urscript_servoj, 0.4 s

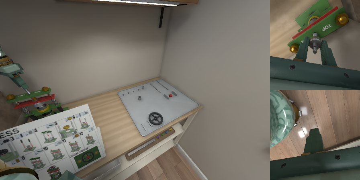R joints -5 12 -26 38 -3 -16 -3, 151 -289 466, 19 -5 -98, 66 -73 17, 0. L joints 88 86 -59 52 128 -139 18, 307 738 1136, 0 -1 -100, -2 100 -1, 27. Torso joints 373. Base. Head 20 38. Camera 135 30 1422, 74 27 -61, 34 -94 0
servoj([-0.0926, 0.2106, -0.4572, 0.6582, -0.0599, -0.2875, -0.0476]) # right
rq_move(255) # right
servoj([1.5315, 1.5025, -1.0213, 0.9094, 2.2312, -2.4244, 0.3057]) # left
rq_move(192) # left
set_torso([0.373])
set_base([0.000, 0.000, 0.0000])
set_head([0.3483, 0.6618])

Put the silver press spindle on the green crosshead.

servoj([-0.0931, 0.2111, -0.4573, 0.6591, -0.0594, -0.2876, -0.0476]) # right
servoj([1.4722, 1.4936, -0.9497, 0.9041, 2.2385, -2.4559, -0.5334]) # left
rq_move(198) # left
set_base([0.000, 0.000, 0.0001])
